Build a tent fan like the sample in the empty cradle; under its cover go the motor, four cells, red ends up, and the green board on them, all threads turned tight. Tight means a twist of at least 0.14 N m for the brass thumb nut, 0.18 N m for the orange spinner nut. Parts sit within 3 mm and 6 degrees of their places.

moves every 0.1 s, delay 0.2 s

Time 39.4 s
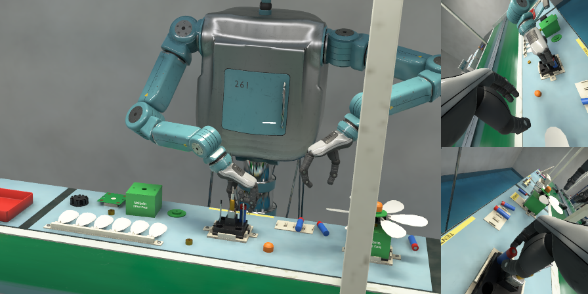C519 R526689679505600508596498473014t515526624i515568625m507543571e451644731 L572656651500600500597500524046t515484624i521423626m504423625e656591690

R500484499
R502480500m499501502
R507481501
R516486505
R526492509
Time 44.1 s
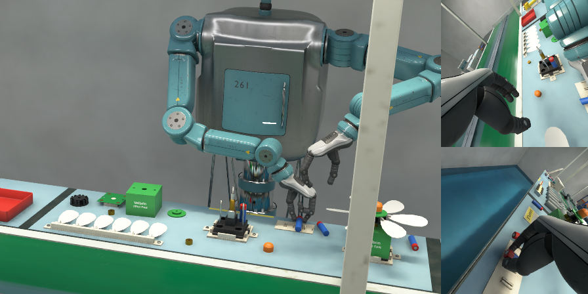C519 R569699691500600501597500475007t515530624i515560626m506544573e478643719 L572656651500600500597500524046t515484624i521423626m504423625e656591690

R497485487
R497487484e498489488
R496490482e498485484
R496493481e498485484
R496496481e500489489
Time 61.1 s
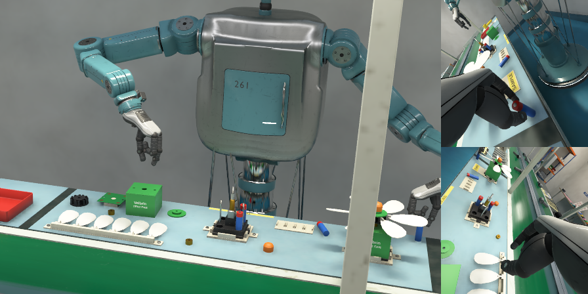C519 R459656680500600500574500433016t515525624i515568626m506544574e406600758 L651692673500600500599500489010t515471624i515435625m506456574e644641729

hold
hold
Lt501499500i500501500
Lt500495500i500504500
hold
Lt500495500i500505500
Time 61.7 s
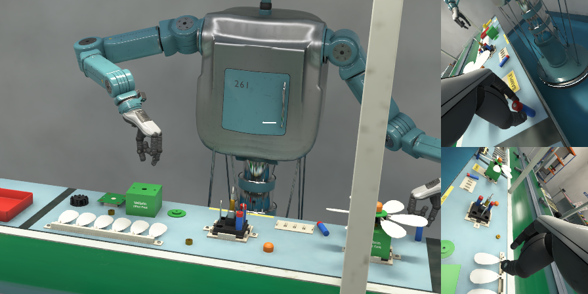C519 R459656680500600500574500433016t515525624i515568626m506544574e406600758 L651692673500600500599500489010t515471624i516435625m506456574e641643727

Lt500499499i500502499
Lt501494498i501507498m500500499
Lt502488496i502512496m500500497
Lt502486496i502513496
Lt501486496i502513496m500500497
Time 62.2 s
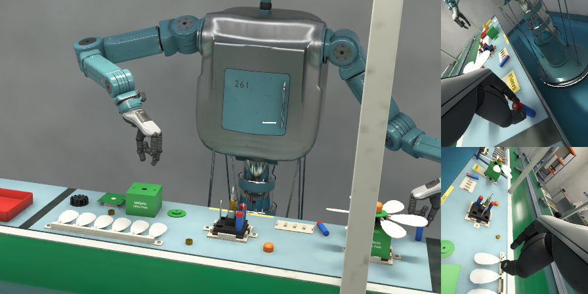C519 R459656680500600500574500433016t515525624i515568626m506544574e406600758 L651692673500600500599500489005t515468624i516439625m506456573e641643727

L500493500m500500497
L500484500m500500497e508495506
L498471500500499500500m500500497e516488511
L494460500e522482514
L488452500500498500500m500500497e523479516
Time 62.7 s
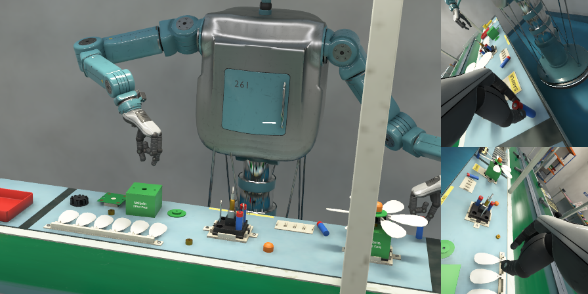C519 R459656680500600500574500433016t515525624i515568626m506544574e406600758 L651688673500600500599500489004t515467624i516439625m507456569e645641729

L481451501500498500500e523477516
L473454501500497501500e521476515
L466459501500497501500m500500497e520474512
L460465501500497501500e519474510
L455470500500497501500e513481504
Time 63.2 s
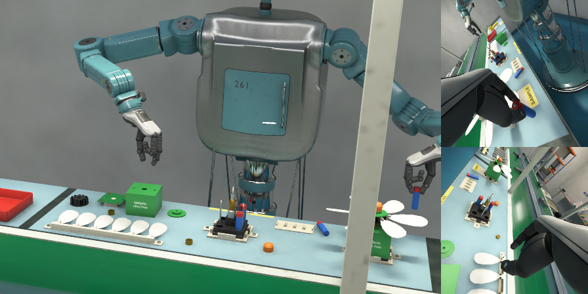C519 R459656680500600500574500433016t515525624i515568626m506544574e406600758 L641664674501600500600499493004t515467624i516439625m507456565e657628736

L451476500500496501500e505493498
L449481500500496501500
L447487501500496501500
L447491501499496501500
L446494500499496501500
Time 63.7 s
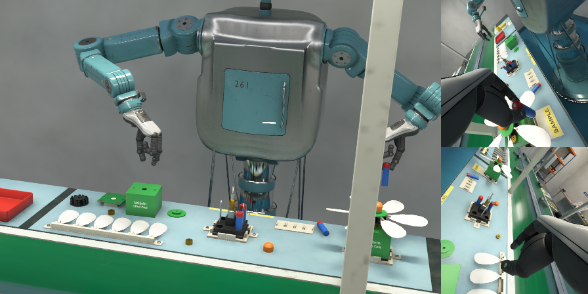C519 R459656680500600500574500433016t515525624i515568626m506544574e406600758 L616651676501600501600499499004t515467624i516439625m507456563e660624735

L446497500499496501500
L445500499499496501500
L445502499499495501500
L445504499499495501500e484513466
L446506499499496501500e473525466
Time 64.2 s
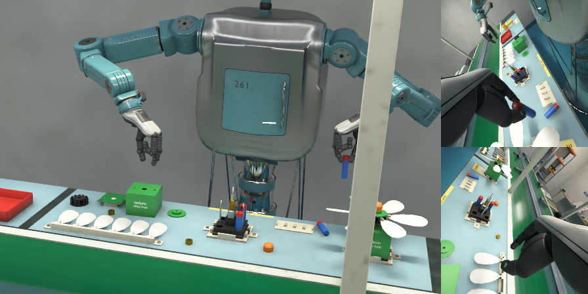C519 R459656680500600500574500433016t515525624i515568626m506544574e406600758 L588649678501600500600499506004t515467624i516439625m507456563e659623722

L445508499499496501500e464531468
L445510499500496501500e457533471
L446512500500496501500e453532477
L447514500499496501500
L448515501499496501500
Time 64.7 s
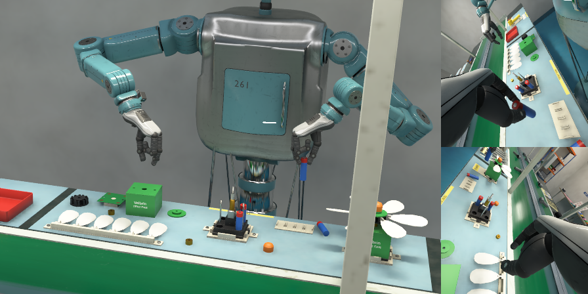C519 R459656680500600500574500433016t515525624i515568626m506544574e406600758 L560653679501600501599499513004t515467624i516439625m507456563e639638706

L448517501499497501500
L449520501500497500500
L451522501500497500500
L453526500499497501500
L455530500499497501500
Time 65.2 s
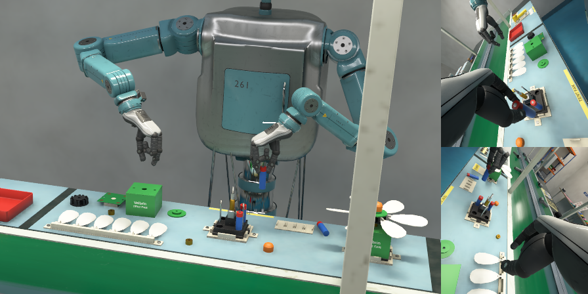C519 R459656680500600500574500433016t515525624i515568626m506544574e406600758 L533663681501600501598499519004t515467624i516439625m507456563e614648703

L463532501
L473534501
L485532500
L494526499
L499516499
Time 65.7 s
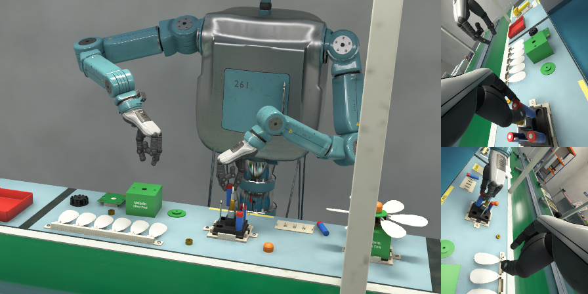C519 R459656680500600500574500433016t515525624i515568626m506544574e406600758 L514679683501600500597499523004t515467624i516439625m507456563e602653707

L501507500
hold
hold
hold
L500500499500500501500
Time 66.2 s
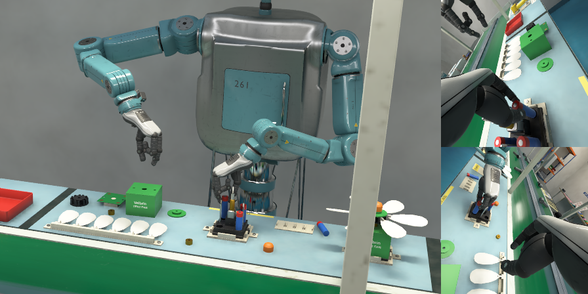C519 R459656680500600500574500433016t515525624i515568626m506544574e406600758 L513684682500600500597500523004t515467624i516439625m507456563e603653709

L500501499500500502500
L501505499
L500508500
L500510500
L500510500
L500506500
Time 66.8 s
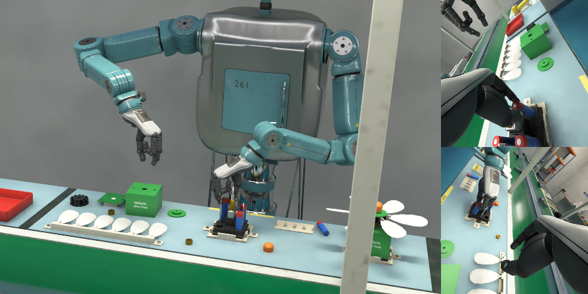C519 R459656680500600500574500433016t515525624i515568626m506544574e406600758 L513687682498600500597502523004t515467624i516439625m507456563e604653710

L500502500
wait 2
Lt501493498i501507498
Lt499500500i500501500
Lt500501500i500499500
Lt500501500i500498500
Lt500502500i500498500
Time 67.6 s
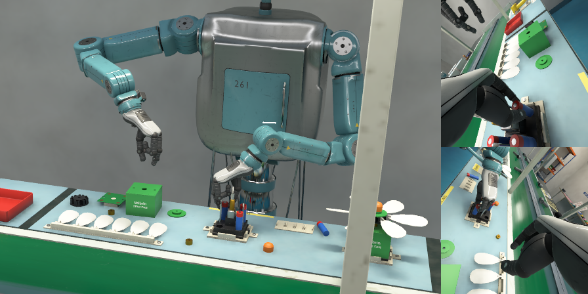C519 R459656680500600500574500433016t515525624i515568626m506544574e406600758 L513689682498600500597502523007t515469624i515438626m507456563e604653710

Lt500503500i500497500
Lt501505500i500495500m500500503
Lm500501504
Lm500500506
Lt500502500m500500506
Lm500500506
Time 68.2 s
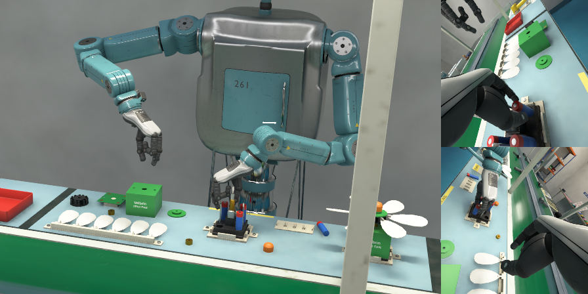C519 R459656680500600500574500433016t515525624i515568626m506544574e406600758 L513689682498600500597502523014t515474624i515432626m507457567e604653710

Lm499500505
L500495500m499500502
L500487500m500500502
L502477500
L504470500501502500500
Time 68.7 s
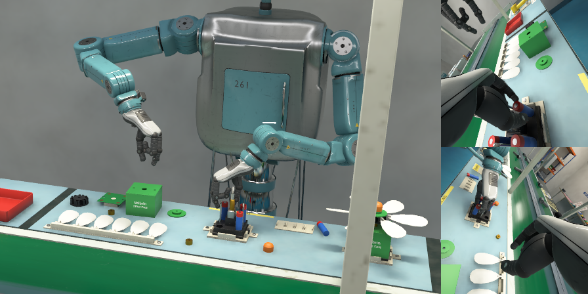C519 R459656680500600500574500433016t515525624i515568626m506544574e406600758 L513686682498600500597502523016t515475624i516431626m506457573e604653709

L512470500501507500500
L522475501500513500500e517492486
L533483501500520500500e529488486
L542490502500527499500e537483485
L546496501500530499500
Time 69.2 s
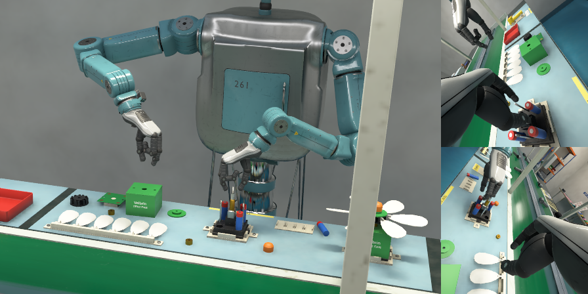C519 R459656680500600500574500433016t515525624i515568626m506544574e406600758 L522673682498600500600502505016t515475624i516431626m507457574e610650703

L546502501501532499500
L544506501501532500500
L542508501500532500500
L541509502500532499500
L541510502500532499500
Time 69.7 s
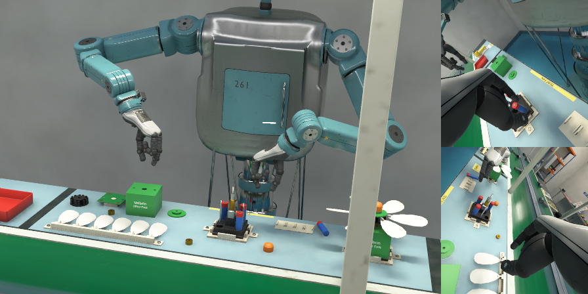C519 R459656680500600500574500433016t515525624i515568626m506544574e406600758 L545674682499600500587501451016t515475624i516431626m507457574e628639696

L541511501500532499500
L542513502500532499500
L543516502500532500500
L545519502500532500500
L544520502500527499500
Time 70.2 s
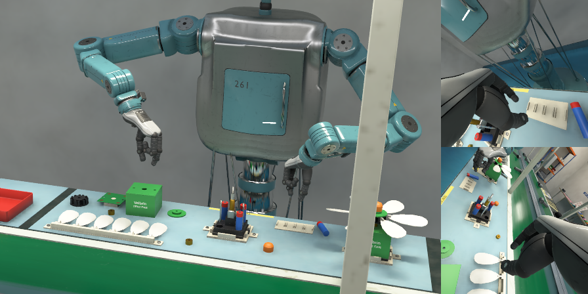C519 R459656680500600500574500433016t515525624i515568626m506544574e406600758 L567680682500600500546500411016t515475624i516431626m507457574e635632694

L538520502500520499500
L527520501500513500500
L515519500499506500500
L506514500
L502507500
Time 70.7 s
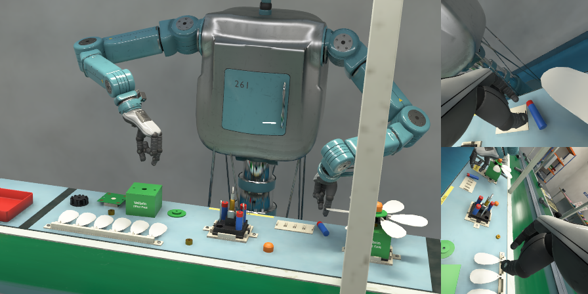C519 R459656680500600500574500433016t515525624i515568626m506544574e406600758 L584691682500600500515500401016t515475624i516431626m507457574e640630696

hold
hold
L499501500t500503500i500498500
L499502500t500508500i500492500
L499504500t500513500i500487500
L500504500t500517500i500483500
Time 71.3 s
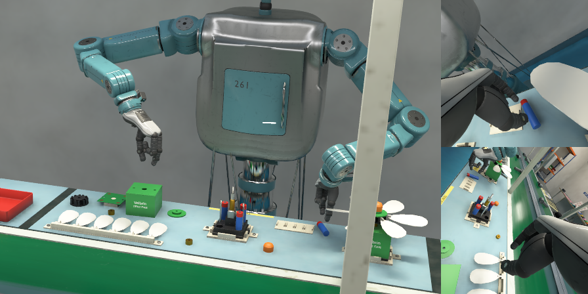C519 R459656680500600500574500433016t515525624i515568626m506544574e406600758 L584693682500600500515500401020t515478624i516429626m507457574e640630696

L500505500t500518500i500482500
L500505500t500514500
L499506501
L499507501
L499507500
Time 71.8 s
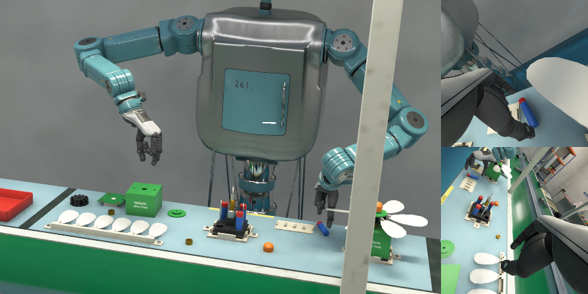C519 R459656680500600500574500433016t515525624i515568626m506544574e406600758 L584695682500600500515500401053t515500625i515407626m507457574e639631697

L500506500
L500506500
L500506500
L500506500
L500506500
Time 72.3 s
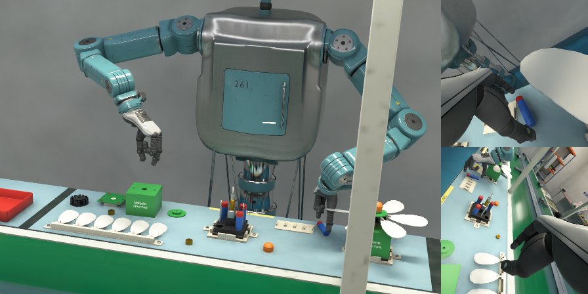C519 R459656680500600500574500433016t515525624i515568626m506544574e406600758 L584699682500600500515500401054t515501624i515406626m507457574e638633697

L500506500
L500505500
L500504500
L500504500501500500500
L500503500
